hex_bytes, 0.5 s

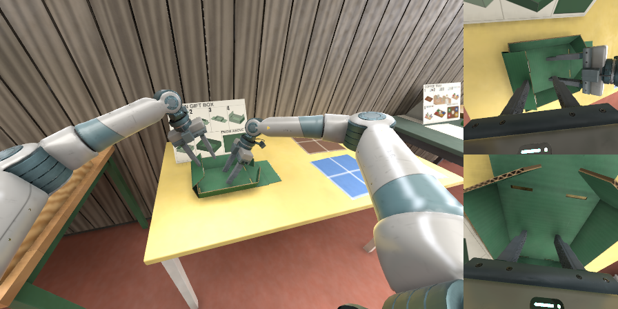R -20 492 532, -45 89 -11, 24 0 -97, 70. L -107 383 510, 36 93 9, 90 -37 22, 59. Base. Head -17 35. Camera 510, 0 58 82, 100 0 0

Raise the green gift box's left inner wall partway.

8047FF7FF8008008007417FF82282680B80780089F800800800800800
